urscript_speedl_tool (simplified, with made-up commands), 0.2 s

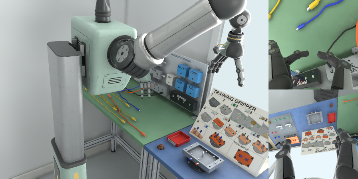R 407 370 976, 0 100 0, -49 0 87, 126, tips 0 -75 145, 23 74 147, 0 74 147, -23 74 147. L 121 736 1544, 11 99 -2, 3 2 100, 21, tips 0 20 129, 23 -100 132, 0 -18 130, -23 -103 129. Base. Camera 1707, 3 42 91, 100 -6 0

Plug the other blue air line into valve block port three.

right: speedl(in_tool([-0.002, -0.001, 0.001, 0.00, 0.00, 0.00]), a=5)
right: rq_move(0)
right: set_thumb([0.000, 0.000, 0.000])
right: set_index([0.000, 0.000, 0.000])
right: set_middle([0.000, 0.000, 0.000])
right: set_ring([0.000, 0.000, 0.000])
left: speedl(in_tool([0.077, -0.054, 0.000, 0.14, 0.11, 1.03]), a=5)
left: rq_move(214)
left: set_thumb([0.000, 0.000, 0.000])
left: set_index([0.000, 0.000, 0.000])
left: set_middle([0.000, 0.000, 0.000])
left: set_ring([0.000, 0.000, 0.000])
set_base([0.000, 0.000, 0.00])
